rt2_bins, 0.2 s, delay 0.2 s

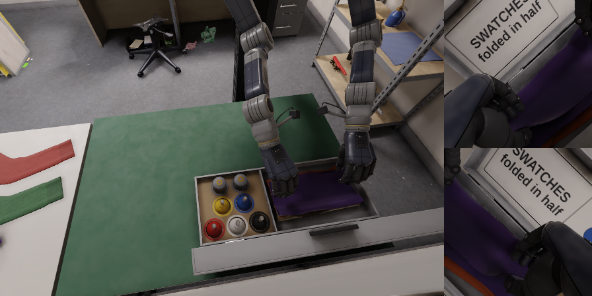R 683 -79 47, 28 8 -96, 92 28 29, 23, tips 15 27 124, 21 66 125, 4 66 125, -12 66 122, -28 68 109. L 673 104 45, 28 -6 -96, -94 18 -29, 23, tips 15 -28 124, 21 -66 125, 4 -66 125, -12 -66 122, -28 -68 109. Base. Camera 902 -284 638, -53 6 -84, 13 99 -1

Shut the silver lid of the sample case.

0 125 128 127 126 135 126 194 128 128 128 128 128 128 128 128 128 128 128 128 128 128 128 126 128 128 130 135 126 194 128 128 128 128 128 128 128 128 128 128 128 128 128 128 128 128 128 128
